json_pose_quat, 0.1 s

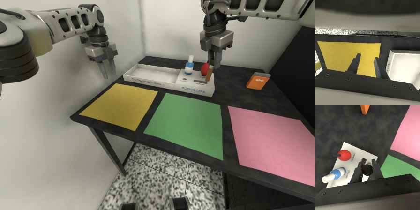R 550 -281 946, 7 -35 -93, -98 -21 0, 25. L 619 173 888, 0 0 -100, 82 -57 0, 40. Base. Head -5 42. Camera 123 -7 1122, 74 -7 -67, -9 -100 0
{"right": {"position": [0.550, -0.281, 0.946], "rotation": [0.116, 0.765, -0.617, 0.142], "gripper": 0.025}, "left": {"position": [0.619, 0.173, 0.888], "rotation": [0.000, 0.887, 0.461, 0.002], "gripper": 0.040}, "base": [0.000, 0.000, 0.000], "head": [-0.088, 0.735]}

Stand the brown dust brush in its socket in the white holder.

{"right": {"position": [0.583, -0.239, 0.946], "rotation": [0.098, 0.823, -0.538, 0.153], "gripper": 0.009}}
